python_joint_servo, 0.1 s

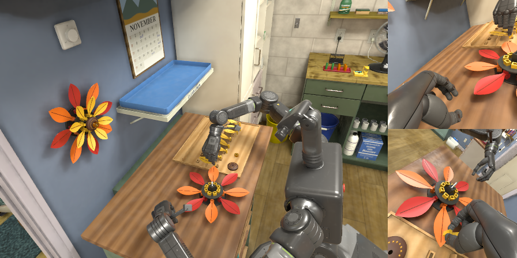R joints 117 44 -96 101 121 -62 -39, 488 -96 81, 1 -3 -100, -1 100 -3, 0, tips 15 37 124, 16 57 125, 7 45 63, -10 42 57, -22 41 51. L joints 66 63 -39 100 102 -65 -6, 533 248 63, -8 -37 -93, -78 60 -17, 26, tips 15 -26 124, 24 -68 126, 6 -67 125, -10 -40 66, -21 -39 60. Torso joints 145. Base. Camera 145 752 920, 38 -73 -57, -90 -42 -6
right.servo_j([2.035, 0.767, -1.676, 1.757, 2.120, -1.091, -0.682])
right.gripper.move(0.000)
right.move_thumb(0.015, 0.037, 0.124)
right.move_index(0.016, 0.057, 0.125)
right.move_middle(0.007, 0.045, 0.063)
right.move_ring(-0.010, 0.042, 0.057)
right.move_little(-0.022, 0.041, 0.051)
left.servo_j([1.156, 1.098, -0.682, 1.745, 1.787, -1.143, -0.109])
left.gripper.move(0.026)
left.move_thumb(0.015, -0.026, 0.124)
left.move_index(0.024, -0.068, 0.126)
left.move_middle(0.006, -0.067, 0.125)
left.move_ring(-0.010, -0.040, 0.066)
left.move_little(-0.021, -0.039, 0.060)
torso.move(0.145)
base.move(0.000, 0.000, 0.000)

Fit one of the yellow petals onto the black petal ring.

right.servo_j([2.070, 0.642, -1.675, 1.772, 2.063, -1.006, -0.517])
right.move_thumb(0.016, 0.047, 0.121)
right.move_index(0.018, 0.047, 0.121)
right.move_ring(-0.010, 0.042, 0.056)
right.move_little(-0.021, 0.041, 0.052)
left.servo_j([1.152, 1.096, -0.683, 1.743, 1.786, -1.141, -0.111])
left.move_middle(0.006, -0.068, 0.125)
left.move_ring(-0.010, -0.040, 0.067)
torso.move(0.146)
